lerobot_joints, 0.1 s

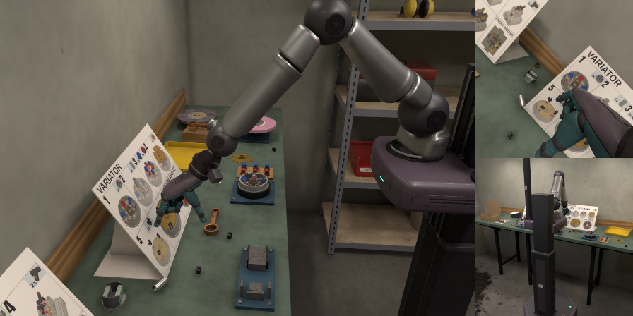R joints -15 51 -3 88 30 4 -30, 657 154 144, 0 0 -100, 97 24 0, 72, tips 15 -12 123, 15 105 124, 6 44 75, -10 40 66, -21 39 60. Torso joints 842. Base. Camera 443 925 709, 8 -89 -44, -100 -9 0
{"j1.pos": -14.7, "j2.pos": 51.1, "j3.pos": -2.7, "j4.pos": 88.3, "j5.pos": 30.3, "j6.pos": 4.1, "j7.pos": -29.8, "grip.pos": 75, "thumb_x.pos": 15.4, "thumb_y.pos": -12.5, "thumb_z.pos": 122.9, "index_x.pos": 15.2, "index_y.pos": 104.9, "index_z.pos": 124.0, "middle_x.pos": 5.8, "middle_y.pos": 44.0, "middle_z.pos": 74.6, "ring_x.pos": -10.0, "ring_y.pos": 40.4, "ring_z.pos": 66.0, "little_x.pos": -21.0, "little_y.pos": 39.2, "little_z.pos": 59.9, "t1.pos": 842.4, "forward.pos": 0.0, "left.pos": 0.0, "turn_left.pos": 0.0}

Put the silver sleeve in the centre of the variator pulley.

{"j1.pos": -20.9, "j2.pos": 52.0, "j3.pos": -8.7, "j4.pos": 87.8, "j5.pos": 31.9, "j6.pos": 3.9, "j7.pos": -26.4, "grip.pos": 57, "thumb_x.pos": 15.4, "thumb_y.pos": 1.3, "thumb_z.pos": 124.5, "index_x.pos": 15.2, "index_y.pos": 92.5, "index_z.pos": 125.6, "middle_x.pos": 6.2, "middle_y.pos": 44.0, "middle_z.pos": 75.0, "ring_x.pos": -10.1, "ring_y.pos": 40.6, "ring_z.pos": 65.9, "little_x.pos": -21.4, "little_y.pos": 39.2, "little_z.pos": 59.8, "t1.pos": 842.4, "forward.pos": 0.0, "left.pos": 0.0, "turn_left.pos": 0.0}
